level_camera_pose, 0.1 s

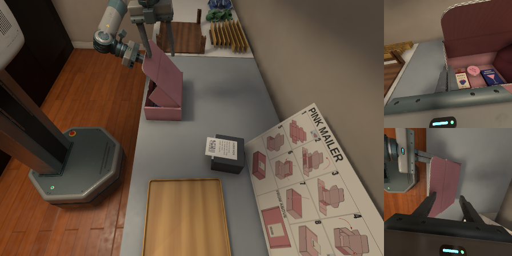R -89 398 620, 14 99 -1, 99 -14 -1, 75. L -110 549 737, 91 42 0, 0 0 -100, 2. Base. Camera 660, 5 81 58, 100 -6 0
R478600405514599499599486499075 L472637434591542500500500400002 B500500500

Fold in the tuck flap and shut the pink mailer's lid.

R471608411510600500600490499078 L472637434591542500500499400000
